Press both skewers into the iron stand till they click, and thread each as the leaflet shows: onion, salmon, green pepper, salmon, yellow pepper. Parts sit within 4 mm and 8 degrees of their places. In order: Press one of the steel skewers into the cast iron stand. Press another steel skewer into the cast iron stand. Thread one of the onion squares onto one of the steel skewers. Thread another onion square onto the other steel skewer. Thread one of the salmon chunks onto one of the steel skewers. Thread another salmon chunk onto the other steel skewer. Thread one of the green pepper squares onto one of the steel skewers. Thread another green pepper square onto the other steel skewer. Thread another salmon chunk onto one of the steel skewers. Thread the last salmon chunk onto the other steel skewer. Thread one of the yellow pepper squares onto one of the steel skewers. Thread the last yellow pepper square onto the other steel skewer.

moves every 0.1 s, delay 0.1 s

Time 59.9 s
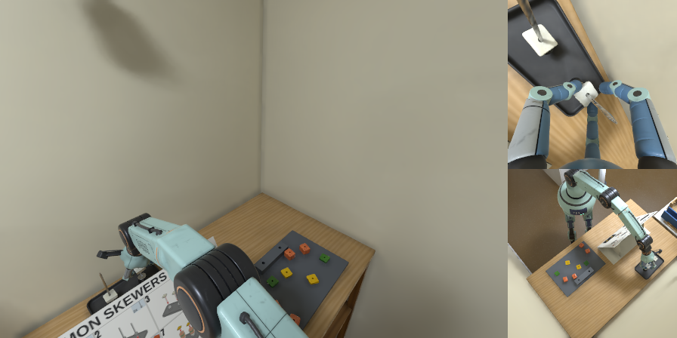C527 R397660387464588532525476594032t500474646i518510645m479513646e480580309

R500507500
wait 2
Rt500503499m502497499
Rt500501500m501499500
Rt500499500i501501500m499501500
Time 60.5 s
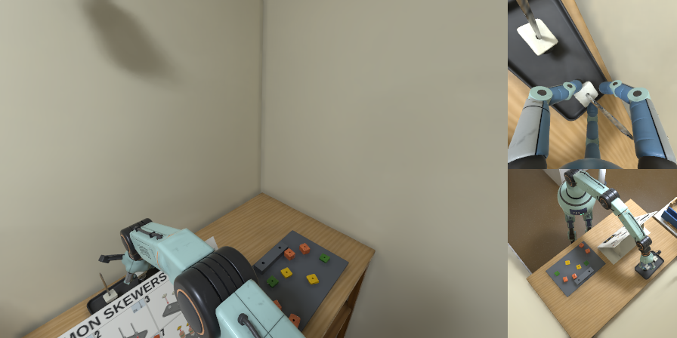C527 R397663387464587532525476594032t500474646i518510645m479513646e480582310

Rt500497500i503502500m497501500
Rt500495500i505503500m495502500
Rt500492500i509505501m493503500
Rt500495500i508505501
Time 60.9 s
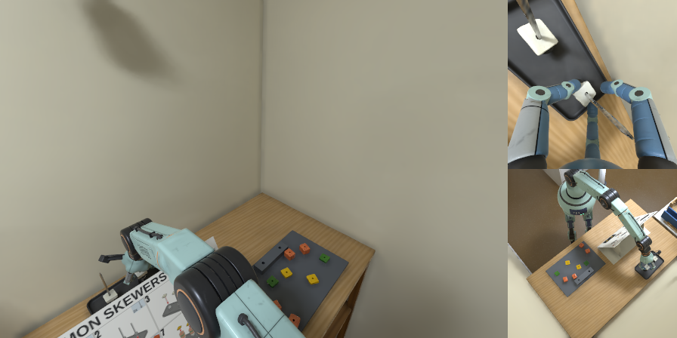C527 R397663387464587532525476594038t500470647i520512645m476514647e480582310

Rt500498500m497502500
R500498500i503502501
R500488500
R500475500
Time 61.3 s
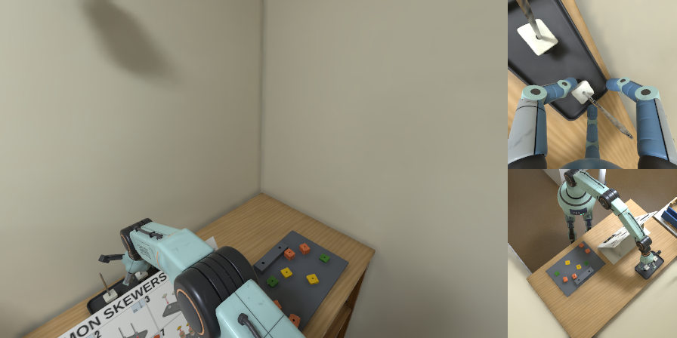C527 R397663387464587532525476594051t500466647i528516646m471517647e480582310

R500461500500500498500i501500500
R500452500501500496500
R504450502502500494500
R510453505501500493500
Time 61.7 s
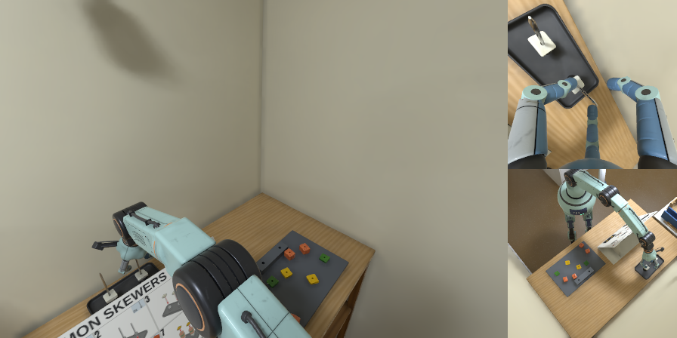C527 R397647387466588533524474594052t500466647i529517647m471517647e481576308

R525469512499500492500
R539488519498500491500
R545499523499500490500
R546504523499500491500
